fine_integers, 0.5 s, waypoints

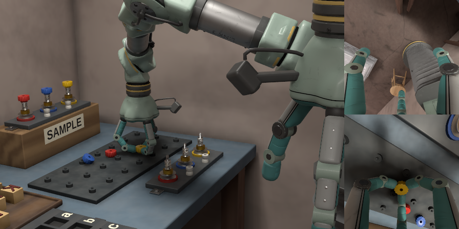R 176 -689 16, 0 0 -100, 91 41 0, 21, tips 0 -19 131, 16 8 131, -15 9 131. L 444 86 258, 0 0 -100, 0 -100 0, 142, tips 0 82 147, 71 -41 147, -71 -41 147. Base. Camera 826 362 468, -56 -78 -28, -81 59 -2
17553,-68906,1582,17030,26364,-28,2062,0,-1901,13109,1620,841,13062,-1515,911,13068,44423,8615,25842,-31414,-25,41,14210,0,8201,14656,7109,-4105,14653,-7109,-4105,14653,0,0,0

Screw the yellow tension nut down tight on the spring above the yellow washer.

14636,-66379,9250,19760,24411,-43,563,0,-946,12571,322,140,12263,-314,116,12294,44435,8632,25838,-31428,-28,41,14210,0,8202,14656,7109,-4105,14653,-7109,-4105,14653,11,5,2
